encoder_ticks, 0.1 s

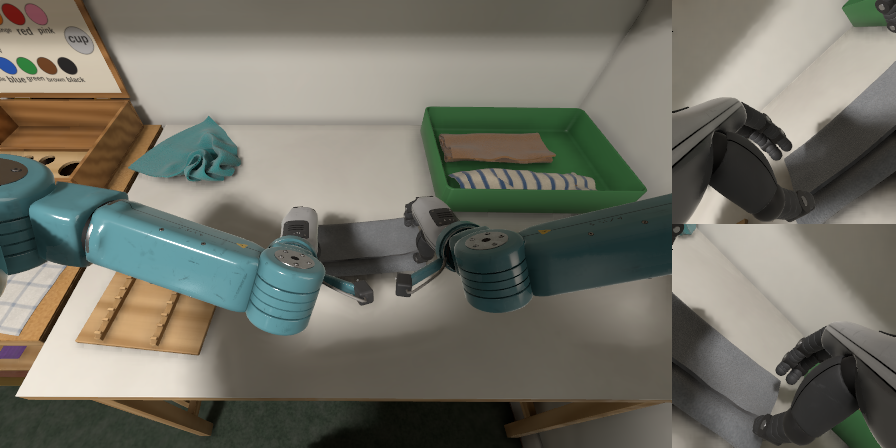R joints 95 41 -118 128 11 -76 106, 493 -136 67, 28 2 -96, 96 8 28, 49, tips 15 15 124, 21 79 125, 4 79 126. L joints 85 20 -107 121 17 -99 110, 473 48 67, 28 3 -96, -96 -7 -28, 49, tips 15 -15 124, 21 -79 125, 4 -79 125. Torso joints 252. Base. Head 0 52. Camera 166 0 520, 62 0 -78, 0 -100 0
3130,2518,710,3508,2171,1185,3256,49,15,15,124,21,79,125,4,79,126,3018,2279,835,3429,2237,920,3304,49,15,-15,124,21,-79,125,4,-79,125,252,0,0,2048,2048,2635

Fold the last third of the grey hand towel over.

3186,2512,728,3503,2324,1213,3214,56,15,12,124,21,83,125,4,83,126,3044,2304,889,3421,2353,962,3256,56,15,-11,124,21,-83,125,4,-83,125,252,0,0,2048,2048,2636
